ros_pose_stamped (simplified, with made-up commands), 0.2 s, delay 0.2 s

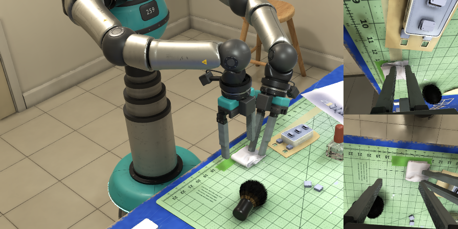R 545 -165 837, 0 0 -100, 0 100 0, 78. L 543 -95 783, 5 -51 -86, 100 6 2, 18. Camera 1227 -923 1571, -65 54 -53, 69 72 -10
right_pose: {position: {x: 0.5455, y: -0.1654, z: 0.8375}, orientation: {x: 0.000, y: -1.000, z: 0.000, w: 0.002}}
right_gripper: {position: 0.0783}
left_pose: {position: {x: 0.5430, y: -0.0947, z: 0.7826}, orientation: {x: 0.663, y: 0.700, z: -0.173, w: 0.199}}
left_gripper: {position: 0.0183}

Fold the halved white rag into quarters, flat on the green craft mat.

right_pose: {position: {x: 0.5454, y: -0.1654, z: 0.8376}, orientation: {x: 0.000, y: -1.000, z: 0.000, w: 0.002}}
left_pose: {position: {x: 0.5361, y: -0.0597, z: 0.8263}, orientation: {x: 0.663, y: 0.701, z: -0.172, w: 0.200}}
left_gripper: {position: 0.0666}
